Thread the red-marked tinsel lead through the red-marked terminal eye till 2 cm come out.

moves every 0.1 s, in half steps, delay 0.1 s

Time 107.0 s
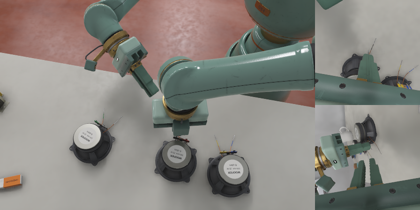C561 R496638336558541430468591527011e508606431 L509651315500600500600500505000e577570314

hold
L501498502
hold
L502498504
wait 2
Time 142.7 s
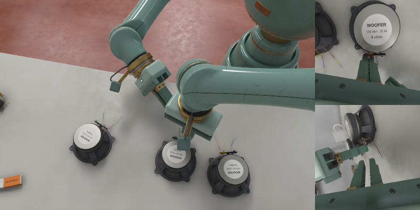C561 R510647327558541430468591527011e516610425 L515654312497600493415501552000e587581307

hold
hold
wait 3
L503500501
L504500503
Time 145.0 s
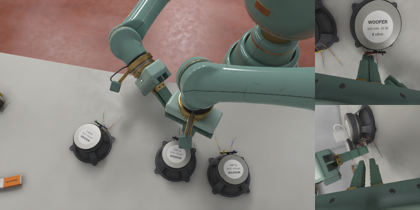C561 R510647327558541430468591527011e516610425 L516654314497600493414501550000e587581307

L502498504
L504498503
hold
hold
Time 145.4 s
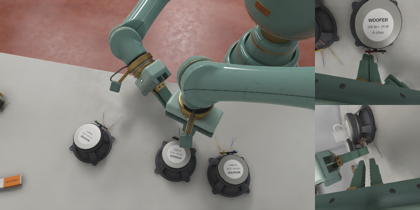C561 R510647327558541430468591527011e516610425 L516654314497600493414501550000e587581307

hold
L502498504
L503496505500500500506
L506490508
L507484510500500500509
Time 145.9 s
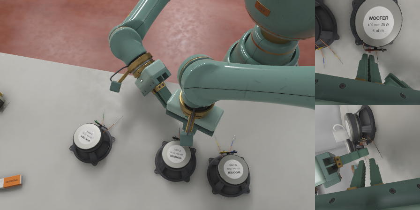C561 R510647327558541430468591527011e516610425 L516653315497600493414501550002e587581307

L507476510498500501500
L509468509495500503512
L512466507486500509500e517472489
L516468501479500512511
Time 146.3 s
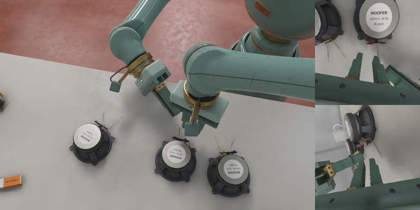C561 R510647327558541430468591527011e516610425 L518648317495599490414501550023e589578306

L516470497472500516500
L516472497470500517511
L518470496470500517500
L518470496468500517511
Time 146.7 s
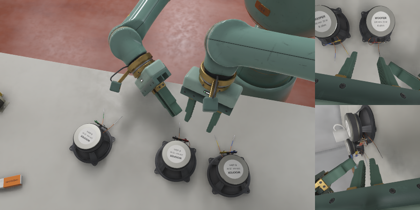C561 R510647327558541430468591526011e516609425 L521641316483594470414500551045e594572303

L518470496468500517500
L516470497470500517504
L513476498477498513500
L509484500485498510500
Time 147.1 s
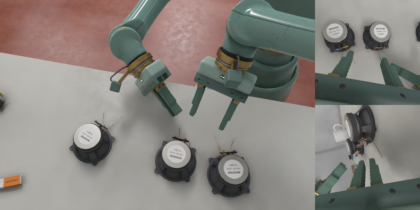C561 R510647327558541430468591526011e516609425 L525635315471582450414500551060e596567302

L504492500
hold
hold
hold
R496492506500500500507
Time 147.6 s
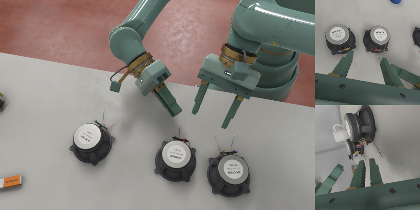C561 R510647327558541430468591527011e516609425 L526633315469579447413500550060e596566302

R490486511500500500525
R478476519
R469466524500500500517e482504522
R468462526
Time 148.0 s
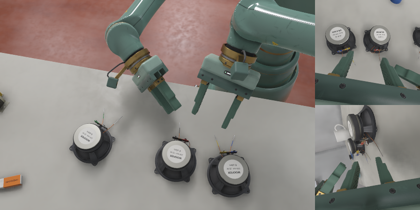C561 R508644329558541430468591527036e514610428 L526634315469579447413500550060e596566302

R470464526500500500507
R476472520
R485480514
hold
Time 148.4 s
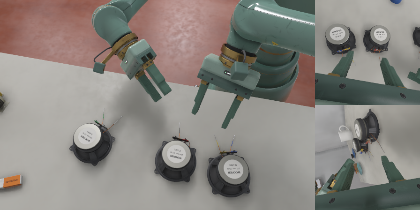C561 R501637334558542430468591527060e509610433 L526633315469579447413500550060e596566302

hold
hold
R500498500
hold
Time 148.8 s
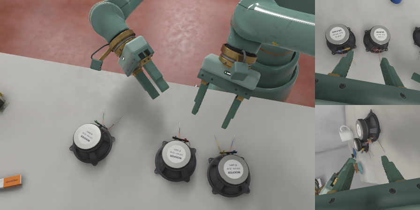C561 R500636335558541430468591527060e509610433 L526634315469579447413500550060e596566302

hold
hold
hold
hold
